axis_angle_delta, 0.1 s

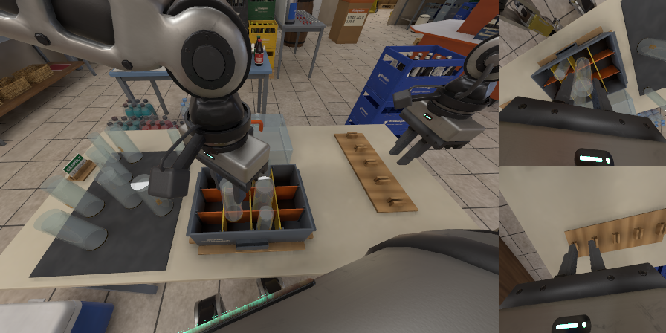R 256 -453 172, 1 0 -100, 96 -28 0, 22. L 271 -43 210, 0 0 -100, 83 55 0, 33. Base. Head -19 50. Camera 112 -25 460, 60 -20 -77, -32 -95 0

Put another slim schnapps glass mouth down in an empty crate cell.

right position: 0.0 0.0 0.0
left position: -0.6 -0.3 -0.6; rotation: 0.08 -0.10 -0.99 0.4; gripper: 2.2
